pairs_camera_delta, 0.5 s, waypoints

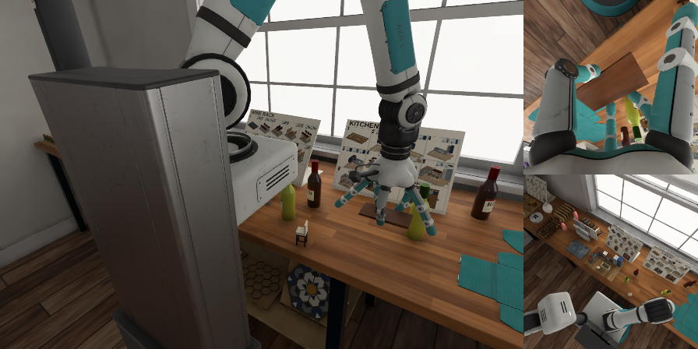R 301 91 686, 6 89 45, 58 -40 71, 60, tips 0 -38 147, 106 -34 136, 22 31 147, -22 31 147, -102 -33 138. Base. Camera 614, -6 -89 -45

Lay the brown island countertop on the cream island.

position x=-1 y=+0 z=+0 rotation rx=+0.0 ry=+0.0 rz=-0.1 grip=-15 thumb thumb_x=+0 thumb_y=+4 thumb_z=-1 index index_x=+0 index_y=+0 index_z=+0 middle middle_x=-1 middle_y=-3 middle_z=-1 ring ring_x=+1 ring_y=-2 ring_z=-1 little little_x=+0 little_y=+0 little_z=+0 | base forward=+5 left=+63 turn_left=+0.0
